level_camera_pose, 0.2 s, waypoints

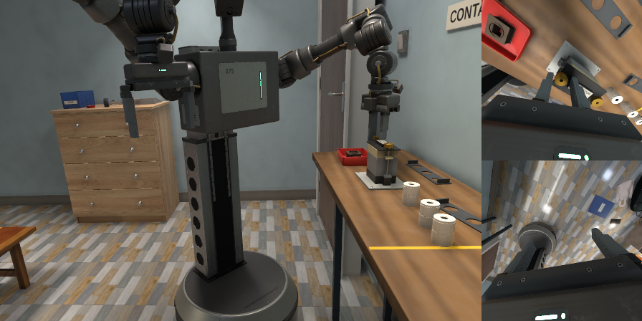R -158 96 630, 0 100 0, -78 0 -63, 110. L 408 206 968, 0 100 0, 32 0 -95, 33. Base. Camera 1160, -1 27 96, 100 5 0
R461524408500600500422500437110 L602552492500600500532500405033 B500500500

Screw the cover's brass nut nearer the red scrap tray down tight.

L602552492500600500595500468033
